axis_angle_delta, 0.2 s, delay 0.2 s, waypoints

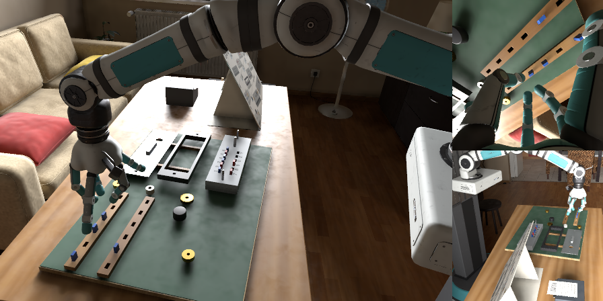R 755 175 86, 0 0 -100, 99 11 0, 26, tips 0 -21 147, 112 -36 129, 12 17 147, -12 17 147, -109 -35 133. Base. Camera 300 638 591, 30 -79 -53, -92 -38 5

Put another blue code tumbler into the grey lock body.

position: 0.3 0.8 -2.6; rotation: 0.06 0.00 1.00 4.3; gripper: 2.6; thumb: 0.0 0.0 0.0; index: 0.0 0.0 0.0; middle: 0.0 0.0 0.0; ring: 0.0 0.0 0.0; little: -0.4 -0.1 -0.4
base: 0.0 0.0 0.0
